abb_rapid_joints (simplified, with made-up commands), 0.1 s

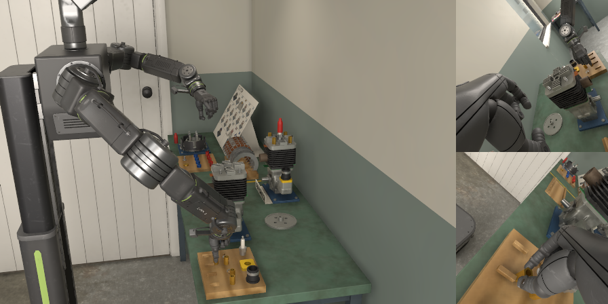R joints 59 57 -108 87 126 -32 -91, 395 -239 45, -1 0 -100, 5 100 0, 3, tips 13 27 105, 13 49 106, 6 37 62, -8 34 55, -18 33 50. L joints 77 80 -92 114 129 -38 -61, 447 227 314, 12 -29 -95, -35 88 -31, 18, tips 14 -18 90, 14 -60 91, 5 -36 62, -8 -34 55, -18 -32 50. Torso joints 856. Base. Camera 230 -1392 776, 17 93 -34, 98 -18 -2
T_ROB_R: MoveAbsJ [58.8,56.7,-107.6,86.9,126.1,-31.8,-91.2], v10, fine, tool0;
T_ROB_R: g_MoveTo 3.0;
T_ROB_R: Set_thumb [12.7,27.4,104.9];
T_ROB_R: Set_index [13.1,49.4,106.0];
T_ROB_R: Set_middle [5.6,36.6,62.3];
T_ROB_R: Set_ring [-7.9,34.2,55.3];
T_ROB_R: Set_little [-18.1,32.8,50.1];
T_ROB_L: MoveAbsJ [77.4,79.5,-91.7,113.7,129.0,-37.7,-61.0], v10, fine, tool0;
T_ROB_L: g_MoveTo 17.9;
T_ROB_L: Set_thumb [13.8,-17.9,90.3];
T_ROB_L: Set_index [14.0,-60.4,91.5];
T_ROB_L: Set_middle [5.2,-36.5,62.1];
T_ROB_L: Set_ring [-8.4,-34.0,55.3];
T_ROB_L: Set_little [-18.2,-32.5,49.8];
Set_torso [856.1];
Set_base [0.0,0.0,0.0];

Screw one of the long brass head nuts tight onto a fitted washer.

T_ROB_R: g_MoveTo 0.4;
T_ROB_R: Set_thumb [13.7,38.4,101.9];
T_ROB_R: Set_index [15.1,39.4,103.0];
T_ROB_R: Set_middle [5.5,36.6,59.6];
T_ROB_R: Set_ring [-7.9,34.2,52.3];
T_ROB_R: Set_little [-17.1,32.8,48.4];
T_ROB_L: g_MoveTo 18.3;
T_ROB_L: Set_thumb [13.8,-17.8,90.3];
T_ROB_L: Set_index [14.1,-60.1,91.4];
T_ROB_L: Set_middle [5.2,-36.5,61.7];
T_ROB_L: Set_ring [-8.4,-34.2,55.3];
T_ROB_L: Set_little [-17.4,-32.7,50.1];
Set_base [0.1,0.0,0.0];
